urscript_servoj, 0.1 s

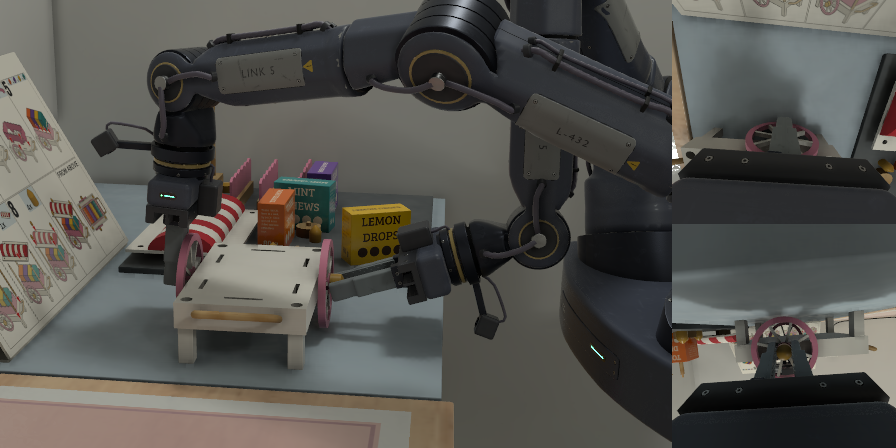R joints -54 63 -9 125 -119 73 -9, 454 -12 50, 94 -16 -31, 16 99 -1, 21. L joints -21 74 11 37 -31 75 23, 644 -44 54, 9 -2 -100, -17 -98 0, 0. Torso joints 452. Base. Camera 546 1111 444, -7 -96 -28, -100 7 2
servoj([-0.9399, 1.1083, -0.1583, 2.1811, -2.0725, 1.2687, -0.1643]) # right
rq_move(207) # right
servoj([-0.3659, 1.2853, 0.1864, 0.6513, -0.5418, 1.3082, 0.4034]) # left
rq_move(255) # left
set_torso([0.452])
set_base([0.000, 0.000, 0.0000])

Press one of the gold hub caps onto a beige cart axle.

servoj([-0.9405, 1.1113, -0.1592, 2.1824, -2.0758, 1.2750, -0.1555]) # right
rq_move(255) # right
servoj([-0.3658, 1.2873, 0.1867, 0.6477, -0.5414, 1.3108, 0.4023]) # left
set_base([0.000, 0.000, 0.0001])
